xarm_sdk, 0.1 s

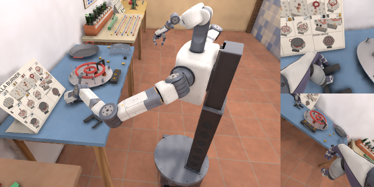R 420 -410 219, 0 0 -100, 94 34 0, 34, tips 15 22 124, 24 71 125, 6 71 125, -10 40 66, -22 40 60. L 760 277 15, 29 -45 -84, -84 -54 0, 23, tips 15 -20 124, 15 -73 125, 6 -44 74, -10 -40 66, -21 -39 60. Base. Camera -90 903 819, 36 -69 -63, -89 -46 -1
right.set_servo_cartesian([420.2, -410.0, 219.1, 179.8, 0.0, 110.2])
right.set_gripper_position(305)
right.move_thumb(15.0, 21.8, 124.0)
right.move_index(23.8, 71.2, 125.3)
right.move_middle(6.1, 71.3, 125.4)
right.move_ring(-9.7, 40.4, 65.6)
right.move_little(-21.6, 39.5, 59.7)
left.set_servo_cartesian([759.6, 277.2, 15.1, 179.8, -32.4, -57.1])
left.set_gripper_position(203)
left.move_thumb(15.0, -20.5, 124.2)
left.move_index(15.3, -73.0, 125.2)
left.move_middle(6.4, -43.7, 74.4)
left.move_ring(-9.8, -40.2, 66.5)
left.move_little(-21.3, -39.1, 59.6)
base.move(0.0, 0.0, 0.0)

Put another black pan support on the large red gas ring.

right.set_servo_cartesian([420.1, -410.0, 219.2, 179.9, 0.0, 110.2])
right.set_gripper_position(304)
right.move_thumb(14.9, 22.0, 124.5)
right.move_index(23.6, 71.8, 125.5)
right.move_middle(6.1, 72.1, 125.4)
right.move_little(-21.6, 39.6, 59.5)
left.set_servo_cartesian([759.7, 276.6, 15.1, 179.8, -32.4, -57.1])
left.set_gripper_position(193)
left.move_thumb(15.1, -22.9, 124.2)
left.move_index(15.2, -71.1, 125.2)
left.move_middle(6.4, -43.7, 74.6)
left.move_ring(-9.8, -41.0, 66.2)
left.move_little(-20.9, -39.3, 60.2)
